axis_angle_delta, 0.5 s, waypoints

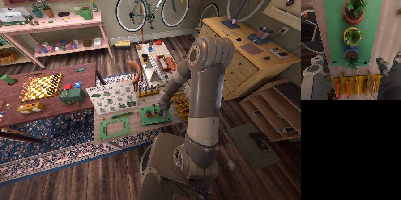R 428 178 101, 3 1 -100, 91 41 3, 152, tips 0 -92 176, 30 125 157, 0 90 178, -30 125 157. Base. Head 16 58. Camera 6 176 946, 50 15 -85, 28 -96 0

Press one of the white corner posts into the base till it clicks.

position: 3.0 4.0 6.0; rotation: -0.19 0.73 0.66 0.5; gripper: 13.8; thumb: 0.0 1.2 0.0; index: 0.0 0.0 0.0; middle: 0.0 -1.2 0.0; ring: 0.0 0.0 0.0
base: 0.0 0.0 0.1
head: -0.1 0.0
